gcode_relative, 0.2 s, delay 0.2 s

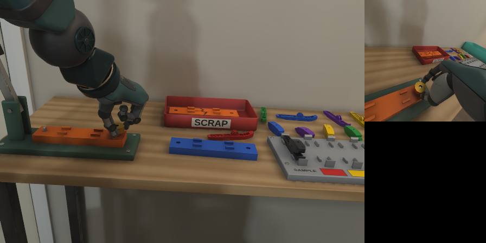R 513 -340 830, 33 15 -93, 41 -91 0, 5, tips 7 34 121, 20 64 125, 7 45 63. Camera -21 -330 1080, 89 -22 -40, -22 -97 5

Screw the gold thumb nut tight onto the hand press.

G91 G1 X1.0 Y0.3 Z0.0 A-1.9 B3.6 C5.1 S9.1
M100 (thumb) -2.9 -8.0 1.6
M100 (index) 0.5 9.7 2.2
